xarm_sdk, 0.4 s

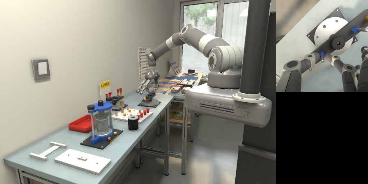R 707 -316 943, 1 2 -100, 38 93 2, 11, tips 0 -18 176, 30 111 167, 0 16 178, -30 110 167. Base. Camera -173 772 1257, 67 -71 -22, -73 -69 -3
arm.set_servo_cartesian([707.0, -315.7, 943.5, 178.7, 0.1, 158.0])
arm.set_gripper_position(60)
arm.move_thumb(0.0, -18.1, 176.2)
arm.move_index(30.3, 111.5, 167.4)
arm.move_middle(0.0, 16.0, 178.5)
arm.move_ring(-30.3, 110.4, 167.4)
base.move(0.0, 0.0, 0.0)

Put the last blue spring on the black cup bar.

arm.set_servo_cartesian([707.0, -315.7, 943.5, 178.7, 0.1, 157.9])
arm.set_gripper_position(108)
arm.move_thumb(0.0, -23.3, 176.4)
arm.move_index(30.3, 111.2, 166.7)
arm.move_middle(0.0, 20.5, 178.7)
